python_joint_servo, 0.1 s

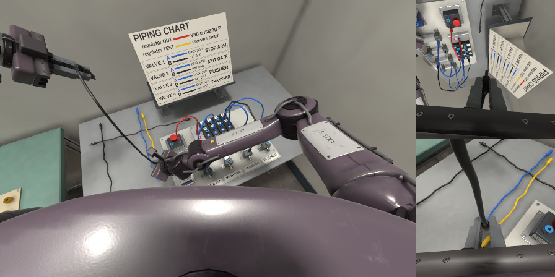R joints 67 4 -116 100 -12 -37 -96, 320 230 952, 27 67 -69, 94 -35 2, 11. L joints 102 92 -76 110 -75 29 44, 467 341 1288, 42 -53 -74, 90 32 28, 11. Torso joints 873. Base. Head 0 62. Camera 119 4 1565, 47 0 -88, 0 -100 0
right.servo_j([1.173, 0.071, -2.029, 1.738, -0.203, -0.646, -1.673])
right.gripper.move(0.011)
left.servo_j([1.784, 1.605, -1.330, 1.928, -1.312, 0.514, 0.760])
left.gripper.move(0.011)
torso.move(0.873)
base.move(0.000, 0.000, 0.000)
head.move(0.001, 1.081)

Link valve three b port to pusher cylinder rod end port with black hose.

right.servo_j([1.217, 0.215, -2.099, 1.896, -0.119, -0.664, -1.725])
right.gripper.move(0.000)
left.servo_j([1.726, 1.546, -1.364, 1.962, -1.224, 0.474, 0.816])
left.gripper.move(0.000)
head.move(-0.001, 1.082)
